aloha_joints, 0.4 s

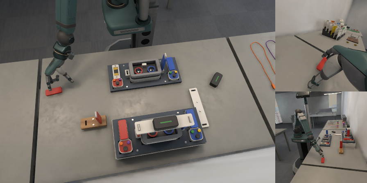R joints -49 30 118 -18 44, 425 468 52, -9 53 -85, 96 26 6, 65, tips 15 -8 124, 15 101 125, 6 43 74. Torso joints 487. Base. Camera 139 894 826, -10 -38 -92, -98 20 3
[-0.850, 0.525, 2.058, -0.315, 0.765, 0.68, 0.015, -0.008, 0.124, 0.015, 0.101, 0.125, 0.006, 0.043, 0.074, 0.487, 0.000, 0.000, 0.000]

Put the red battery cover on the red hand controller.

[-0.786, 0.643, 1.954, -0.375, 0.940, 0.68, 0.015, -0.008, 0.124, 0.015, 0.101, 0.125, 0.006, 0.043, 0.074, 0.487, 0.000, 0.000, 0.000]
